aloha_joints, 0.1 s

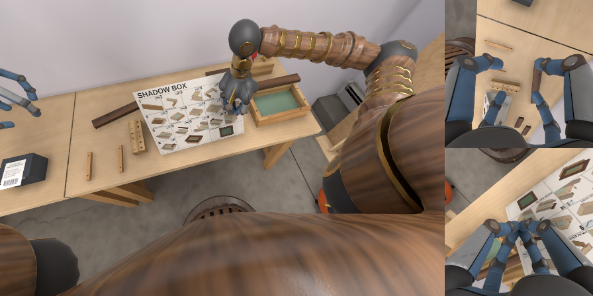R joints 54 79 -88 134 84 -98 67, 493 -179 193, 0 1 -100, 98 20 0, 3, tips 0 -11 178, 11 0 178, 1 11 179, -11 0 178. L joints 80 98 -85 105 99 -92 -92, 595 530 304, 0 0 -100, 46 89 0, 88, tips 0 54 179, 53 0 179, 0 -54 179, -54 0 179. Torso joints 321. Base. Camera 95 -15 743, 41 -11 -91, -26 -97 0
[1.392, 1.708, -1.487, 1.826, 1.722, -1.610, -1.601, 0.45, 0.000, 0.054, 0.179, 0.053, 0.000, 0.179, 0.000, -0.054, 0.179, -0.054, 0.000, 0.179, 0.951, 1.387, -1.535, 2.340, 1.461, -1.714, 1.178, 0.01, 0.000, -0.011, 0.178, 0.011, 0.000, 0.178, 0.001, 0.011, 0.179, -0.011, 0.000, 0.178, 0.321, 0.000, 0.000, 0.000]

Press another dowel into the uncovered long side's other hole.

[1.392, 1.709, -1.487, 1.826, 1.722, -1.610, -1.601, 0.45, 0.000, 0.054, 0.179, 0.053, 0.000, 0.179, 0.000, -0.054, 0.179, -0.053, 0.000, 0.179, 1.071, 1.394, -1.535, 2.342, 1.469, -1.718, 1.127, 0.00, 0.001, -0.004, 0.174, 0.000, 0.001, 0.172, 0.001, 0.000, 0.172, 0.000, 0.000, 0.172, 0.321, 0.000, 0.000, 0.000]
